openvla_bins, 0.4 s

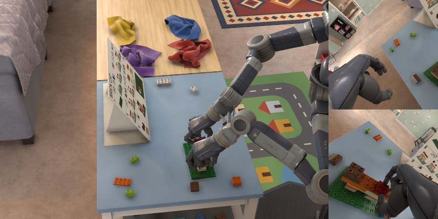R 134 133 1806, 1 75 66, -100 7 -7, 16, tips 16 25 107, 18 67 108, 6 45 63, -10 43 55, -22 42 51. L 131 183 1559, 1 74 67, 100 -2 0, 43, tips 15 -18 124, 23 -75 125, 7 -76 125, -10 -41 66, -21 -39 60. Base. Camera 2138, -1 -75 -66

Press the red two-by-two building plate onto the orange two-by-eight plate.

128 127 127 128 128 128 45 128 119 131 127 137 132 128 128 128 128 128 128 128 128 128 128 128 128 128 128 128 115 128 128 128 128 128 128 128 128 128 128 128 128 128 128 128 128 128 128
